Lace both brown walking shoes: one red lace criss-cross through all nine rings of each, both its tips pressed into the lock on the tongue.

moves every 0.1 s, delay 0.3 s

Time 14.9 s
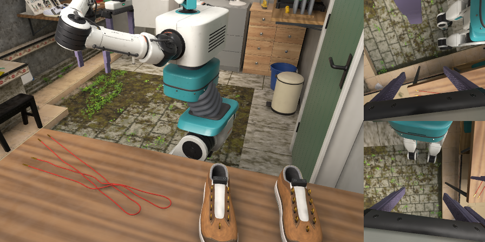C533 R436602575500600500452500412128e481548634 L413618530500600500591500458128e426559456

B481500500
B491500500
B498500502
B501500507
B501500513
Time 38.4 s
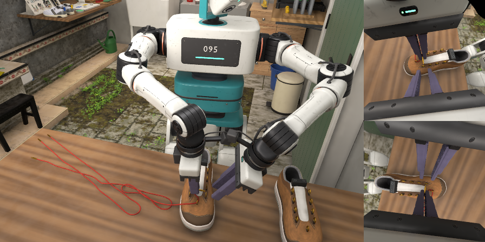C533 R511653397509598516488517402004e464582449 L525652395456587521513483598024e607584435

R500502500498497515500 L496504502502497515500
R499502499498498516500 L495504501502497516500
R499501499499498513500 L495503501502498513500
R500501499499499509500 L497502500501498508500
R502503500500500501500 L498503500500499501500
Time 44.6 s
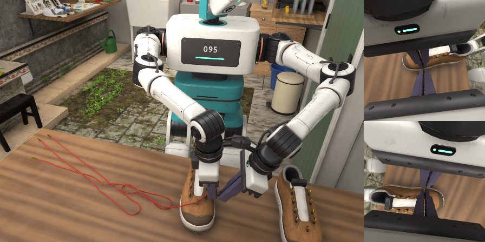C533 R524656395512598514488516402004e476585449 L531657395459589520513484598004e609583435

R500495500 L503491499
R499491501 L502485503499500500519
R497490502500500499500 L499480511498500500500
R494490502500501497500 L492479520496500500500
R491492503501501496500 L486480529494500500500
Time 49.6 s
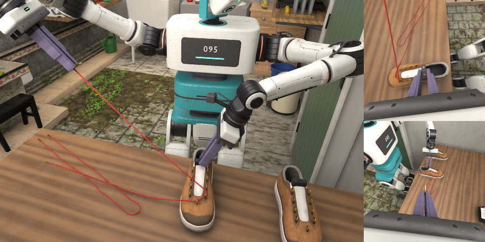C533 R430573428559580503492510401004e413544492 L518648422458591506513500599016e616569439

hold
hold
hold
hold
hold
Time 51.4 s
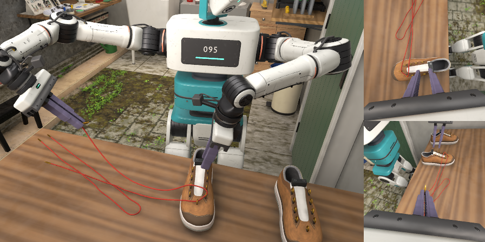C533 R428623429561578515492524403004e402566493 L519641413481597517514485598028e598566436

R568526473500501505500 L494514486
R570518472499501505500e531495461 L494514488
R569512473499500505500 L495510492
R566507476500501505500 L497506495
R559505480500501504500
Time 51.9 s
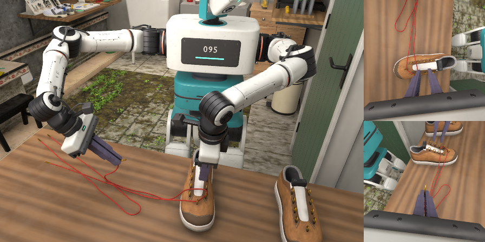C533 R457647418556581516491525404004e408574479 L517646405496597525512475596024e578572435

R551504485
R539504491 L500500499500500500500
R527503495
R517501497
R511500499
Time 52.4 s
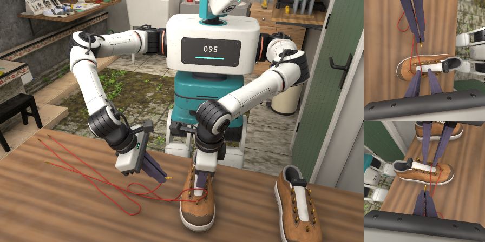C533 R490653407550585516489525404004e428573462 L516649403496597525512476596024e574574435

hold
hold
R500500500
hold
hold
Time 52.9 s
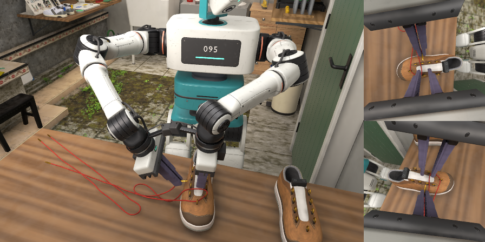C533 R500653406550585516489524404004e433574459 L515649402496597525512476596024e574575435

hold
R500500500500500501500
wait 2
R501502499 L498501500500500500486
R502504499 L497502501
R503506499500501500500e503501498 L496503501
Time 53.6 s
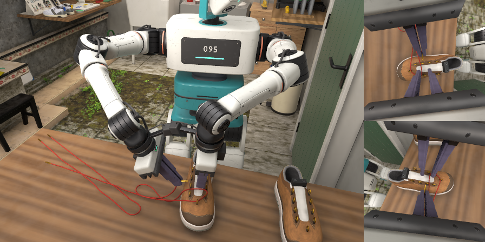C533 R500653406549586516488524404004e433574459 L515649402496597525512476596024e574575435

R502506499e503500498 L496502501
R502505500500501500500 L497502501
R502503500 L498502501
R504502500 L498504501
R506500499 L498507501
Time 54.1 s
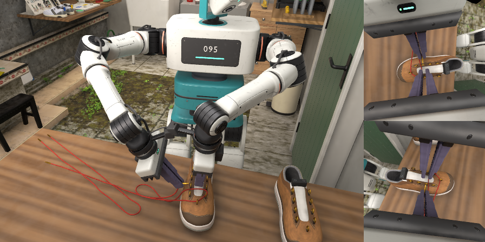C533 R501656405549586515488524404004e434574458 L514650403496597525512476596010e573575435

R508499498 L498509501
R509499498 L498509501
R507500499 L498507501
R505500499 L498505500
hold
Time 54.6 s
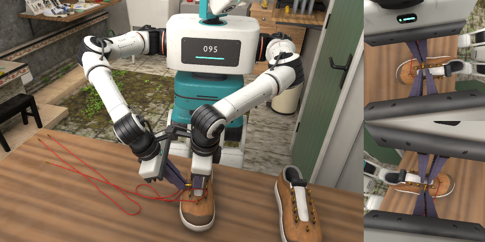C533 R503656405549586515487524404004e436574457 L513652403496597525512476596010e572577435

hold
hold
L500500500500500500490
hold
hold
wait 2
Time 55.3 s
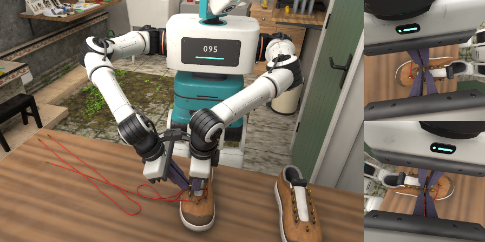C533 R505656405549586515487524404004e437575457 L512655403496597525512476596010e571578435

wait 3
R500500500500500500510
R500500500500500500506
hold
hold
R500500500
hold
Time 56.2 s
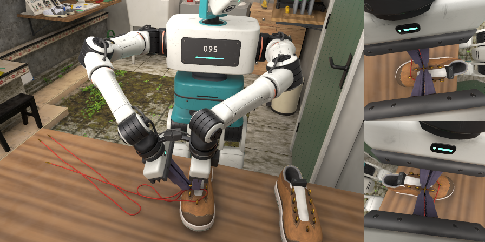C533 R505656405549586515487524404004e437575457 L512655403496597525512476596004e571578435

R500498500500500498500 L501499500500501499500
R499495499500501495500 L502499500499501497500
R499493499499502492500 L504498499499501494500
R500491498498503488500 L507497498499502490500
R503488497498503488500 L507496498498503488500
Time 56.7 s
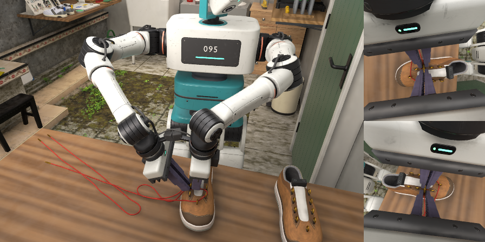C533 R506656405550585515487524404010e437575457 L512655403497597525513475596004e571578435

R506487495 L507495498498504488500
R510488495 L507494498499503491500
R512493497 L509494498
R512498498 L509493497
R511502498 L507491496500499501500
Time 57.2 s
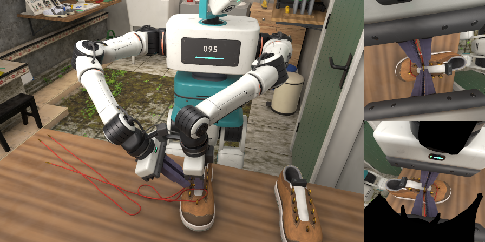C533 R506651403564576511487524404010e430578460 L515653402514596522513476596004e560578438

R509505500500499500500 L504493498
R505506501
R502505501
R500504501
R500503501 L500500500
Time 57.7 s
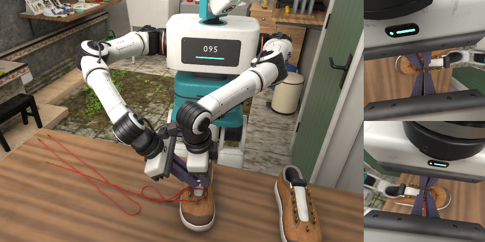C533 R512650402564576511488524404010e434578458 L519649401517596522512476596004e561576438

hold
R500500500
R500500500500500500491
hold
hold
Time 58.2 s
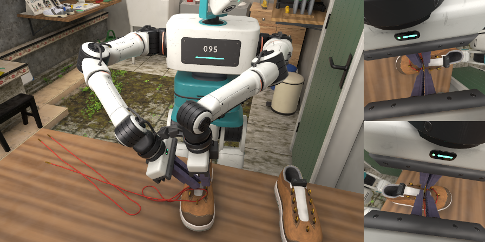C533 R513652403564576511488524404010e434579458 L519649401517596522512476596004e561576438

hold
L500500500500500500510
L500500500500500500506
hold
hold
R500499500 L500499500
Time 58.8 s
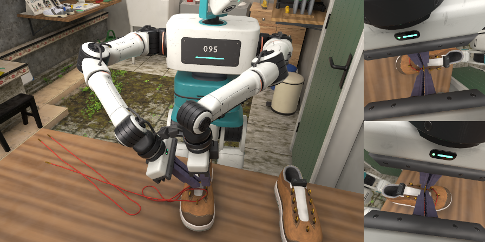C533 R513652403564576511488524404004e434579458 L519649401517596522512476596004e561576438

R500494500 L502494500
R500489500500500501500 L504489499500500501500
R500487501500499504500e507482499 L506488501501499505500
R500488503501498508500e513479497 L508490503502498509515
R500491505502497513500 L509493504502497513500
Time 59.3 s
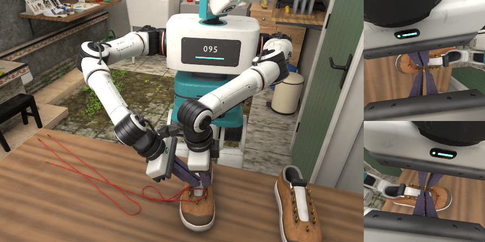C533 R513650403564576511488524404004e434578458 L520647401517596522512476596009e562576438

R500494506503496516500 L508498505502496516500
R500496507502496517500 L508501506502495517500
R500499507502496517500 L508502507503495518500
R500502507502496516500 L506504507503496518500
R500505506502496516500 L504507506503496517500
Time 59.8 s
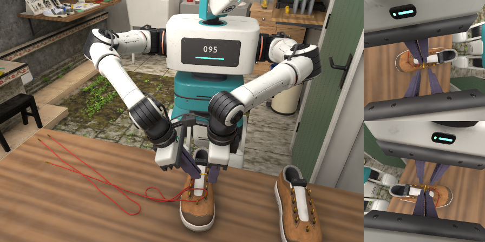C533 R513645405546587517488525404004e442569456 L524644403495597525513476596024e581570434

R499507506502496515500 L503507506502496516500
R500506505502497513500 L503506505502497514500
R500505503501498509500 L502504504502498509500
R500503502501498505500 L501503502501499505500
R499501501500499502500 L500501501500499503500
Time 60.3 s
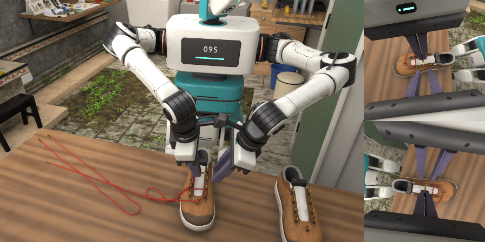C533 R513647408517596522488525404004e458563453 L527646406463589527513476596024e607576436

hold
R500500500
hold
L500501500
hold
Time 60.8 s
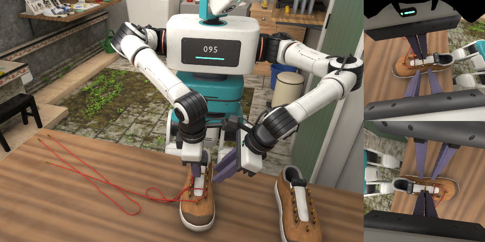C533 R513648409510597523488524404004e464563453 L527647407456586527513476596024e614579437

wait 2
R500501500501499505500 L498501501501499505486
R499501499502497511500 L496503501502497511500
R500502499502496515500e534513496 L496505502502496514500
R500502499502496515500 L496504502502496515500
R499502500502497512500e528517499 L496503501502497512500
R500502500501498508500 L497502500501498508500
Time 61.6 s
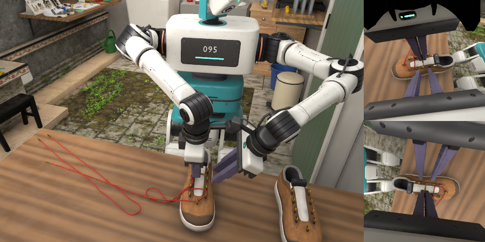C533 R512648409502597525488525404004e469564452 L526648408449582527513476596024e617582438

R501503500500499501500 L498503500500500501500
R504504500499501495500 L499505501500502495500
R506504500498502491500 L498506501499502491500
R507504500498503488500 L499506500498502489500
R507504500499503487500 L500505501498503488500
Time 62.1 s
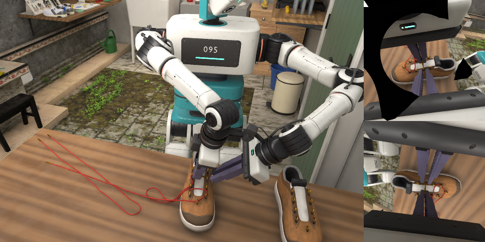C533 R513649409484595527488525404004e481571451 L525650408435571526513476596010e623589441

R507503500499503488500 L500505500498503488500
R505503501499502491500 L499504500499502491500
R503502500499502495500 L500502500500501494500
R502501500500501498500
hold
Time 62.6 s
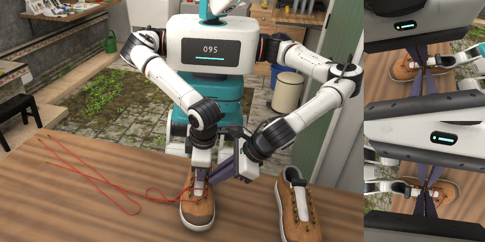C533 R516652409505597524488525404004e469569451 L524653408452583527513476596010e614584437

hold
hold
L500500500499500500490
hold
L500500500
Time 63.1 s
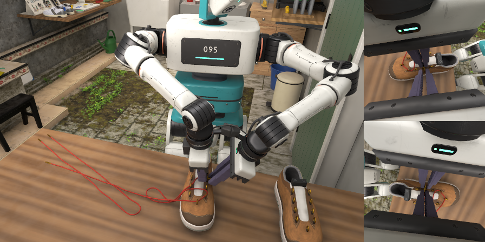C533 R517652409510597524488525404004e466569451 L524653408456586527512475596010e611582436

hold
hold
hold
hold
hold
R500500500500500500510
R500500500500500500506
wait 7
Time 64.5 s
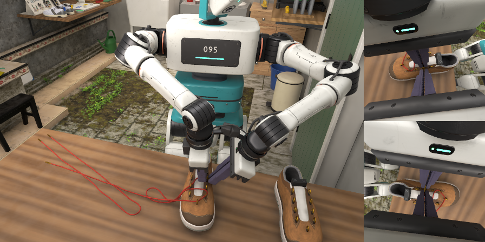C533 R517652409510597523488524404004e466569451 L524654408456586527512476596004e611582436

hold
R499498500
R499495499 L502501500
R499493498 L504501500
R500491498 L507501500
R504490497500500499500 L508501500
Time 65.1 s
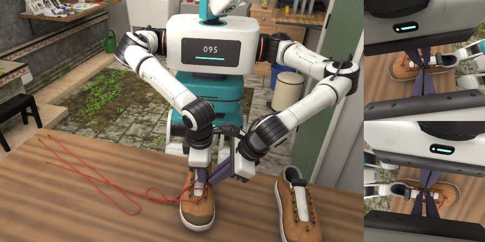C533 R517652409510597523488525404010e466569451 L524654408456586527512476596004e611582436

R509490496 L508501499
R513495496500501498500 L508501499
R514500498500501498500 L509500498
R513504500499500498500 L509497498
R511506500 L509494497
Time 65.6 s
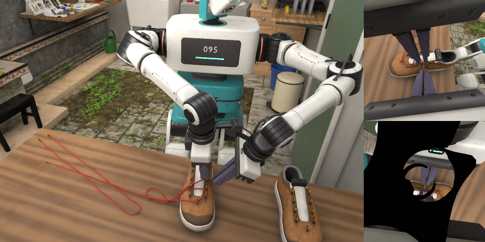C533 R519647407511597523488525404010e467568451 L528654408456586527512476596004e614582437

R508507501 L506494497
R504507501 L503497498
R501506501
R500504501
R500503500
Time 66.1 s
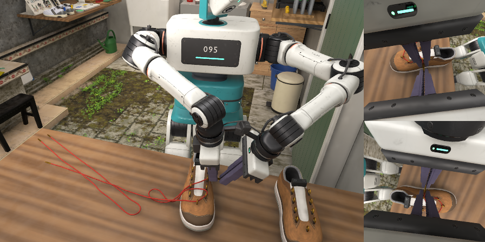C533 R525649407513597523488524404010e471570451 L532652407456586527512476596004e617582438

hold
hold
R500499500500500500491
hold
R500500500
hold
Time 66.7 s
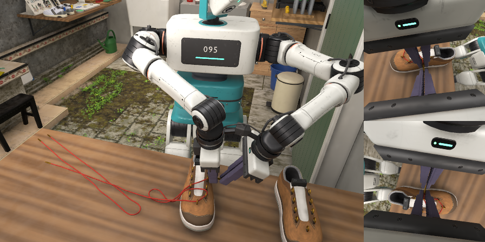C533 R525651407513597522488524404010e471571450 L532652407456586527512476596004e617582438

hold
hold
L500499500500500500510
L500499500500500500506
hold
hold
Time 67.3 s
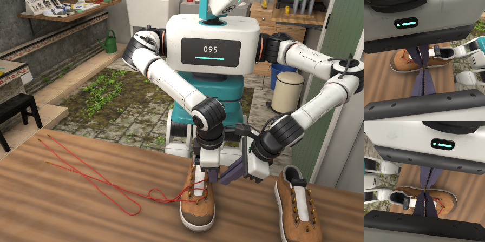C533 R525651407513597522488524404004e471571450 L532652407456586527512476596004e617582438

R500499500
R500495500 L502495500
R499490500 L503490500500500499500
R495488502500501498500 L501486501500501497500
R490488505500502495500 L497486503499501495515
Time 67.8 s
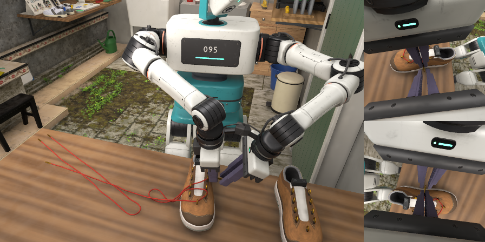C533 R525651407513597523488524404004e471571450 L532652407456586527512476596014e617582438

R483491507500502492500 L492488504499502493500
R480494508499502491500 L489492506499503491500
R479496509499502490500 L487494507499503489500
R478497510499502490500 L486495508499503489500
R477499509499502490500 L486495507499502490500
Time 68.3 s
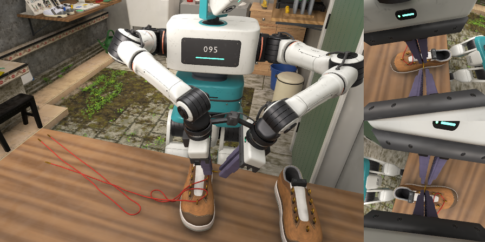C533 R520645410522595521488524404004e461567452 L531645408465590527512476596020e614577437

R478501508499502491500 L486496507499502490500
R478503508500503491500 L486498507499503490500
R479504508500502491500 L485499507499503490500
R482506507500502492500 L486500506499502491500
R487506506500501494500 L489501505499502494500
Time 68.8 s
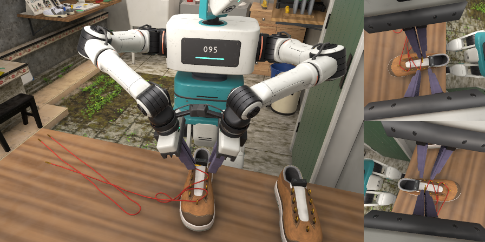C533 R508645414539590517488524404004e437567459 L523642412484595526512475596024e598570435

R494506505e490502507 L493503502499501497500
R500505503 L496503500
R501503501
hold
hold
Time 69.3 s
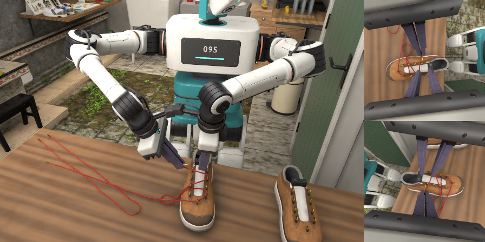C533 R501648418550585516488525404004e424572465 L517643414497597525512475596024e584568435

R500500500499500500500
hold
hold
hold
R501502500 L499501501500500500486
R502504499 L497502501
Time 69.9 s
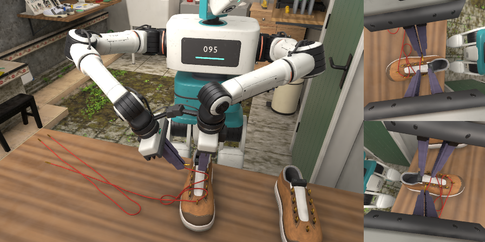C533 R501648418549586515488524404004e424571465 L517643414496597525512476596024e584568435

R503506499 L496503501
R503506499499500500500 L496503501
R502505499 L497502501
R502503500 L497501500
R504502499 L498504500
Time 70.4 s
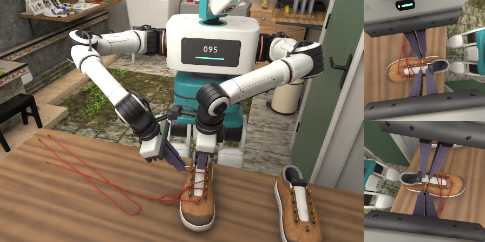C533 R502650417549586516488524404004e425572464 L516644415496597525512475596010e583569435

R507500499 L498507501
R509499499 L498509501
R508499498 L498509501
R506499498 L498507501
R504499499 L499505500
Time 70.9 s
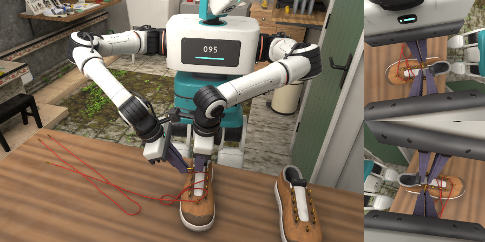C533 R505651417549586515489523403004e426573463 L514647415496597525512476596010e582570435

R502500500 L499502500
R501500500
hold
L500500500499500500490
hold
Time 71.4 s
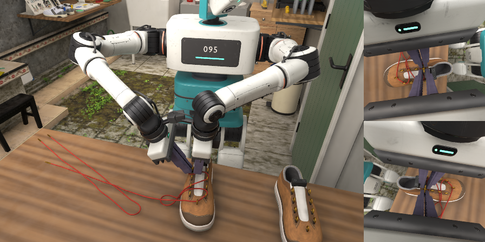C533 R507651416549586515488523403004e428573462 L514649415496597525512475596010e581572434

hold
hold
hold
hold
hold
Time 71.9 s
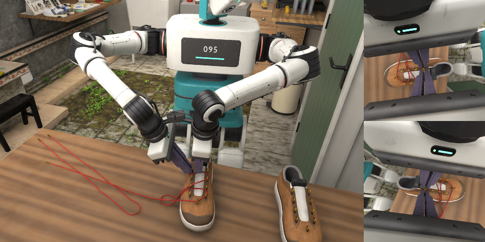C533 R507651416549586515488523403004e428573462 L514649415496597524512476596004e581571434

hold
R500500500500500499510
R500500500500500499506
R500500500500500500500
hold
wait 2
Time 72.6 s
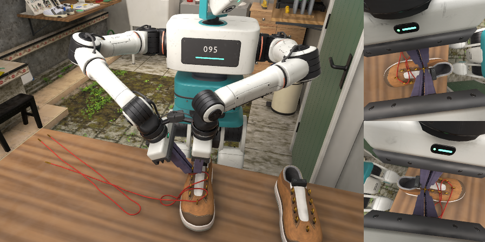C533 R507651416550585515489523403005e427573462 L514649415496597524512476596004e581571434

R500498500500500498500 L501499500500501499500
R499496499499501496500 L503499499500501497500
R499493498499502491500 L504498499499501494500
R500490498499503487500 L506496499499502490500
R501489497498503486500 L507495498498503488500
R503490497498503487500 L506495498498503488500
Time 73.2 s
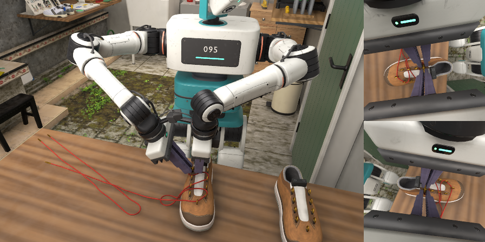C533 R507650416553584514489523403010e426573463 L515649415500597524513476596004e580571435

R504491498499503488500 L506496498499502492500
R504492497499503488500 L507497498500500499500
R505494497498504488500 L507498498501499505500
R505496499499504488500 L505498499501498508500
R505497499499503489500 L504498499501497510500
